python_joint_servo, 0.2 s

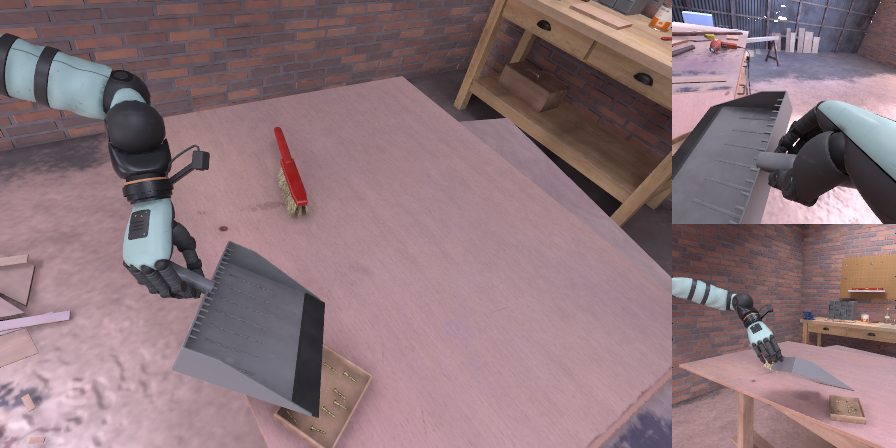R joints 23 3 79 69 -42 48, 284 -351 1000, 34 -29 -89, -61 -79 3, 11, tips 16 32 124, 22 63 125, 5 53 125, -11 52 121, -29 53 109. Torso joints 575. Base. Camera 222 -725 1536, 44 53 -72, 85 -51 15
arm.servo_j([0.397, 0.056, 1.386, 1.196, -0.731, 0.844])
arm.gripper.move(0.011)
arm.move_thumb(0.016, 0.032, 0.124)
arm.move_index(0.022, 0.063, 0.125)
arm.move_middle(0.005, 0.053, 0.125)
arm.move_ring(-0.011, 0.052, 0.121)
arm.move_little(-0.029, 0.053, 0.109)
torso.move(0.575)
base.move(0.000, 0.000, 0.000)

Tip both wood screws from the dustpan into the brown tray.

arm.servo_j([0.265, -0.007, 1.358, 1.171, -0.710, 1.121])
arm.gripper.move(0.000)
arm.move_thumb(0.022, 0.068, 0.106)
arm.move_index(0.020, 0.037, 0.113)
arm.move_middle(0.005, 0.044, 0.120)
arm.move_little(-0.030, 0.053, 0.109)
